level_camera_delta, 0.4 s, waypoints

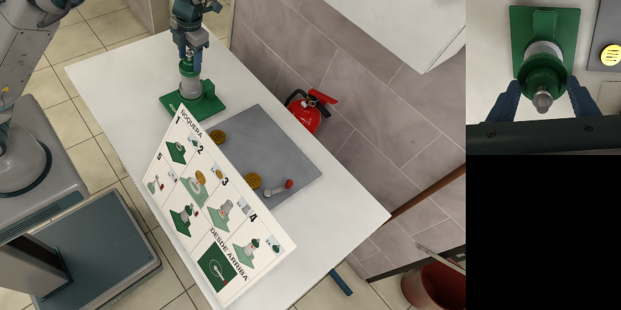R -67 635 703, -1 100 0, 68 1 -73, 57. Base. Camera 841, 8 85 52, 100 -9 0

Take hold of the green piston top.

R500500500500501500474 B500500500
